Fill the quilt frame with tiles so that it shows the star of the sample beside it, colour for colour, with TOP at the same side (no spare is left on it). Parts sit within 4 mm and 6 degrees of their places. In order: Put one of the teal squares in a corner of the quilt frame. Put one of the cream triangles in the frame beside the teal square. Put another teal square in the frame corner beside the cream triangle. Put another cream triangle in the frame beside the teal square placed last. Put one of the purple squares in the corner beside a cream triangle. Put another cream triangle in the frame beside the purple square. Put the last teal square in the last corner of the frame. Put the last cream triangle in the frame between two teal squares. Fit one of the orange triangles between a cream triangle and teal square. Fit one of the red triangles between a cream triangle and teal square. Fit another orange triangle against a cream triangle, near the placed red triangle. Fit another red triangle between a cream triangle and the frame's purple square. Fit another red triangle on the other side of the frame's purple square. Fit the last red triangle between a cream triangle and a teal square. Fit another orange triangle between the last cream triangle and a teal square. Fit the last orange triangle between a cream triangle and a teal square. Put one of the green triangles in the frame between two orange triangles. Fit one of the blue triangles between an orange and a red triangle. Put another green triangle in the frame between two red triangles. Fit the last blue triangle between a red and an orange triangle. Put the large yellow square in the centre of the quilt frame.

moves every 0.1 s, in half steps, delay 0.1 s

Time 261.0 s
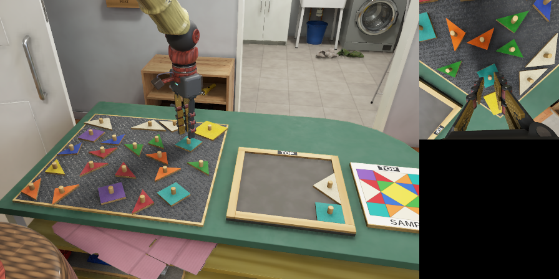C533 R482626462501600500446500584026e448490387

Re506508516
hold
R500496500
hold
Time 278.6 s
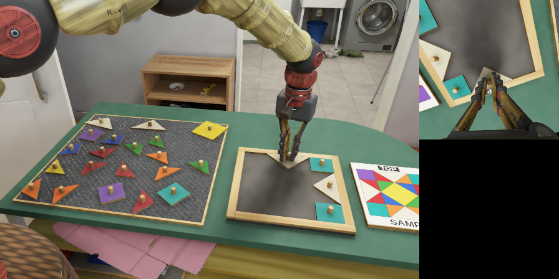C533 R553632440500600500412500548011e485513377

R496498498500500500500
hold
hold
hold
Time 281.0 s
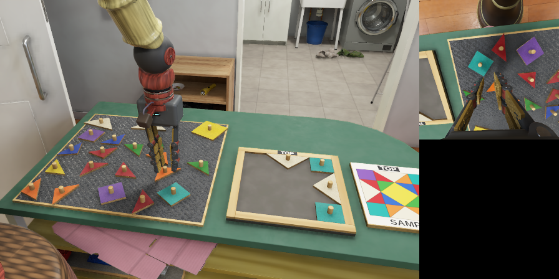C533 R469623415501600501402501522027e439468361

R383512467499488502500
R394514468499490502500
R419512476499492502500
R450508485
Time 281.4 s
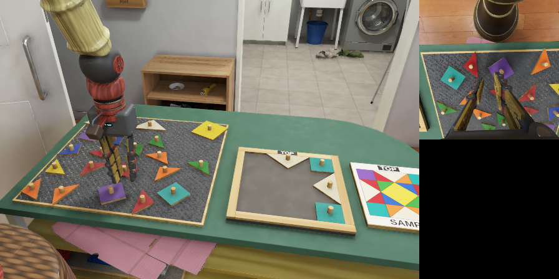C533 R444625408502600500401501515027e427465359

R479504493
R494500498
hold
hold
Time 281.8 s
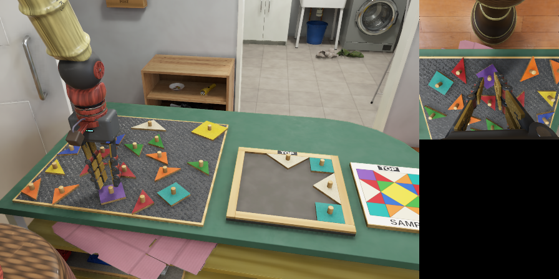C533 R437627407501600500401501513027e424466360

hold
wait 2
R503496499
hold
hold
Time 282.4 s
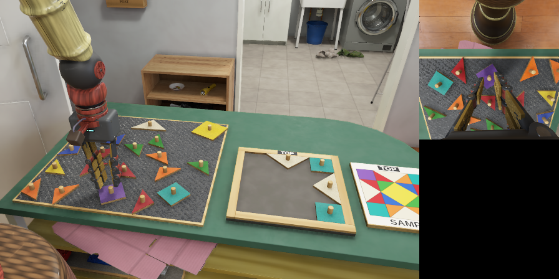C533 R437627407501600500401501513027e424466360

hold
R499512497
R499526497
R499528497
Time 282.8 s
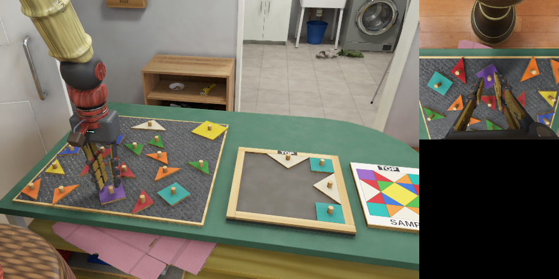C533 R437629407501600500401501513027e424466360

R501520498
R501510498
hold
R501496498
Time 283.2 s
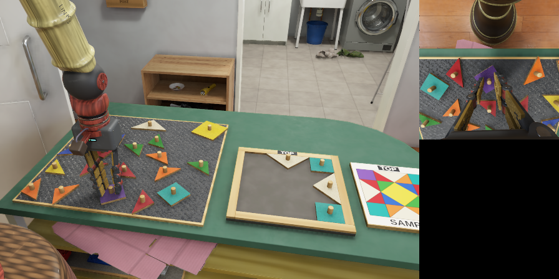C533 R437633407501600500401501513027e425469364

hold
R501496498500500500482
R501498498
hold
Re509494519
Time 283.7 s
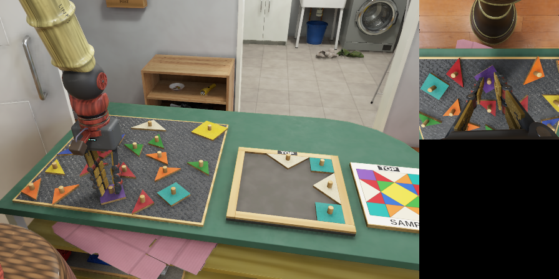C533 R437633407501600500401501513027e425469364

hold
hold
hold
hold
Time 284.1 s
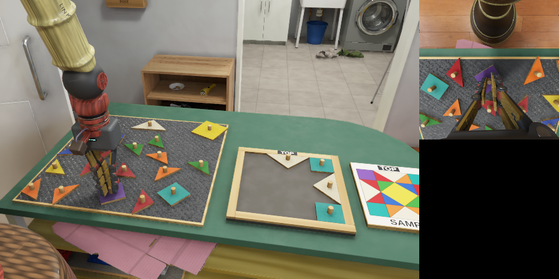C533 R437633407501600500401501513011e426469365

R501494498499500502497
R501480498
R504464500502500501500
R514452502
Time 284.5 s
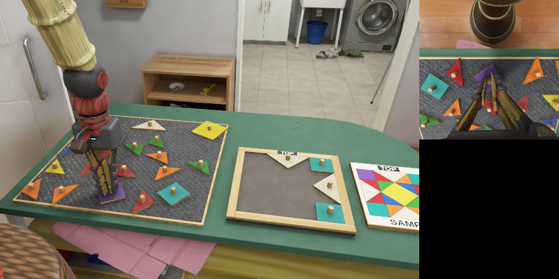C533 R437632407500600499401500513011e426468364

R528448506500504500500
R558456518500510500500
R587470531500516500500
R612486539500520500500
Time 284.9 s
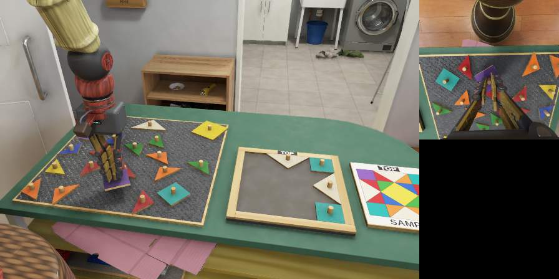C533 R443622409500600501401500516011e427463358

R623496542498522499500
R626498541498522499500
R626498541501522498500
R626498541501522498500
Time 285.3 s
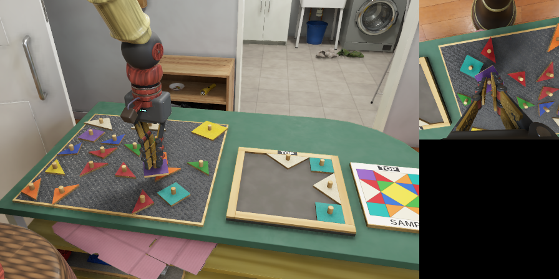C533 R468621418499600500405499531011e439468363

R625498543501522498500
R626498545501522498500
R625500543502522496500
R625506543502522496500
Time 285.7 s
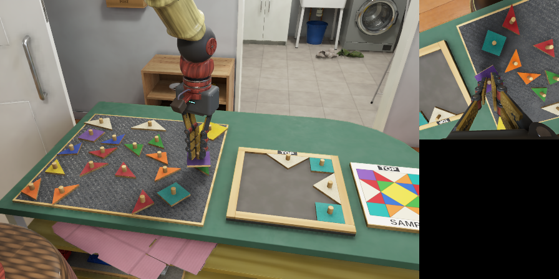C533 R495621427498600500411499545011e453476368

R622512541501522498500
R613512540499520497500
R598510535500518496500
R566506524502512496500
